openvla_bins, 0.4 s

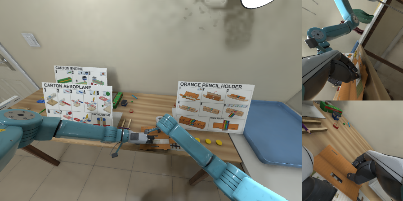R 48 183 623, -1 77 63, -2 -63 77, 5, tips 15 40 123, 21 65 124, 4 56 125. L -9 231 568, 50 43 75, -87 27 42, 2, tips 15 -38 125, 21 -56 125, 4 -56 125. Base. Head 3 41. Camera 569, 0 -75 -66

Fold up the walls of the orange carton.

128 128 122 142 128 128 0 128 128 128 128 128 128 128 127 127 128 128 128 128 128 128 37 128 128 128 128 128 128 128 128 128 128 128 128 128 128
